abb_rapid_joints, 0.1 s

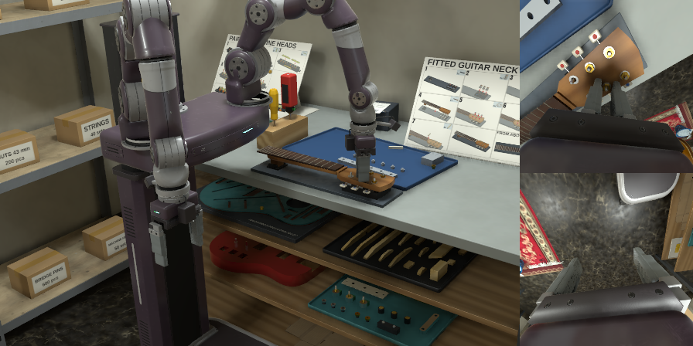R joints 32 18 34 117 0 11 -32, 300 -338 86, 0 0 -100, 0 100 0, 94. L joints 13 24 38 101 0 16 -151, 387 262 64, 0 0 -100, 67 -74 0, 20. Torso joints 746. Base. Camera 1237 -1153 767, -60 70 -39, 77 64 -5
T_ROB_R: MoveAbsJ [31.9,18.4,34.1,116.7,0.2,10.9,-32.1], vmax, fine, tool0;
T_ROB_R: g_MoveTo 94.0;
T_ROB_L: MoveAbsJ [12.8,24.2,38.0,101.0,0.2,16.4,-150.7], vmax, fine, tool0;
T_ROB_L: g_MoveTo 19.8;
Set_torso [746.4];
Set_base [0.0,0.0,0.0];

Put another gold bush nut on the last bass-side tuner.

T_ROB_L: MoveAbsJ [12.7,23.4,37.8,101.5,0.2,17.0,-150.6], vmax, fine, tool0;
T_ROB_L: g_MoveTo 27.8;
Set_base [0.2,0.0,0.0];
